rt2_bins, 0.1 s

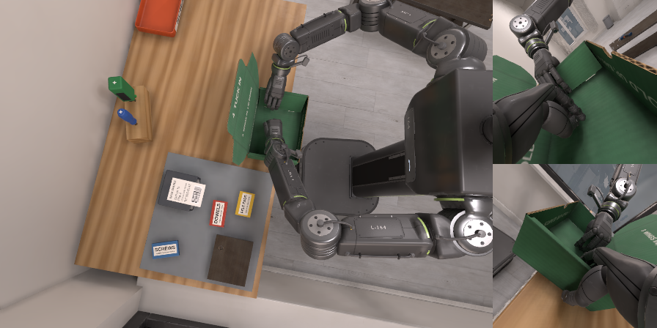R 453 -217 844, 2 5 -100, 14 99 5, 48, tips 13 18 104, 17 78 105, 3 79 106, -10 76 102, -23 69 92. L 454 -99 833, 1 -18 -98, -5 98 -18, 0, tips 11 -40 98, 20 -36 103, 3 -39 103, -11 -42 102, -23 -44 92. Base. Camera 564 171 1865, -1 -13 -99, -100 -6 2

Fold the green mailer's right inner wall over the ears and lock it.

0 128 127 128 131 128 131 108 128 129 128 128 128 128 128 128 128 128 128 128 128 128 128 128 128 128 128 128 128 255 128 128 128 128 128 128 128 128 128 128 128 128 128 128 128 128 128 128
